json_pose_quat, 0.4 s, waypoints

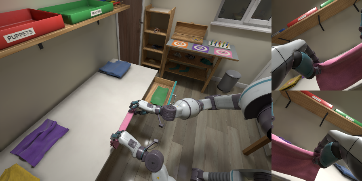R 681 -166 937, 74 10 -67, 67 -2 74, 2, tips 22 45 154, 31 68 156, 5 66 155. L 683 52 939, 74 -12 -66, -67 0 -74, 1, tips 22 -41 154, 31 -64 154, 6 -62 155. Base. Camera 464 344 1649, 26 -68 -68, -92 -39 4
{"right": {"position": [0.681, -0.166, 0.937], "rotation": [0.250, 0.637, 0.654, 0.321], "gripper": 0.002, "thumb": [0.022, 0.045, 0.154], "index": [0.031, 0.068, 0.156], "middle": [0.005, 0.066, 0.155]}, "left": {"position": [0.683, 0.052, 0.939], "rotation": [0.248, -0.627, 0.663, -0.326], "gripper": 0.001, "thumb": [0.022, -0.041, 0.154], "index": [0.031, -0.064, 0.154], "middle": [0.006, -0.062, 0.155]}, "base": [0.000, 0.000, 0.000]}

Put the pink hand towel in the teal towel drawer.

{"right": {"rotation": [0.253, 0.636, 0.653, 0.324], "gripper": 0.000, "thumb": [0.026, 0.084, 0.136], "index": [0.028, 0.039, 0.143], "middle": [0.007, 0.053, 0.148]}, "left": {"rotation": [0.250, -0.626, 0.663, -0.327], "gripper": 0.000, "thumb": [0.026, -0.081, 0.137], "index": [0.029, -0.043, 0.143], "middle": [0.007, -0.048, 0.147]}, "base": [-0.002, -0.033, 0.000]}
